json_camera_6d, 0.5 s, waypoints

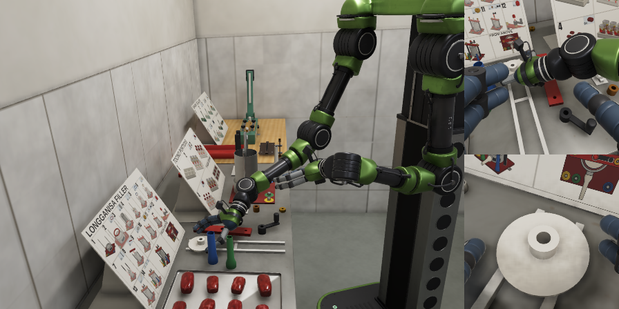R -99 292 1311, -81 59 -7, -36 -40 84, 102, tips 0 -60 145, 12 58 147, -12 59 146. L 163 81 1220, -83 27 48, 44 -22 87, 57, tips 0 38 145, 12 -37 147, -12 -37 147. Base. Camera 1567, -5 -93 -36
{"right": {"position": [-0.099, 0.292, 1.311], "rotation": [-0.466, -0.700, -0.540, -0.365, -0.404, 0.839], "gripper": 0.102, "thumb": [0.000, -0.060, 0.145], "index": [0.012, 0.058, 0.147], "middle": [-0.012, 0.059, 0.146]}, "left": {"position": [0.163, 0.081, 1.220], "rotation": [-0.342, -0.938, -0.060, 0.436, -0.215, 0.874], "gripper": 0.057, "thumb": [0.000, 0.038, 0.145], "index": [0.012, -0.037, 0.147], "middle": [-0.012, -0.037, 0.147]}, "base": [0.000, 0.000, 0.000]}

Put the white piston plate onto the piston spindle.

{"right": {"position": [-0.105, 0.304, 1.315], "rotation": [-0.468, -0.699, -0.541, -0.364, -0.406, 0.839], "gripper": 0.096, "thumb": [0.000, -0.055, 0.145], "index": [0.012, 0.054, 0.147], "middle": [-0.012, 0.053, 0.147]}, "left": {"position": [0.163, 0.081, 1.219], "rotation": [-0.342, -0.938, -0.060, 0.436, -0.215, 0.874], "gripper": 0.058, "thumb": [0.000, 0.038, 0.145], "index": [0.012, -0.036, 0.147], "middle": [-0.012, -0.037, 0.147]}, "base": [0.000, 0.000, 0.000]}
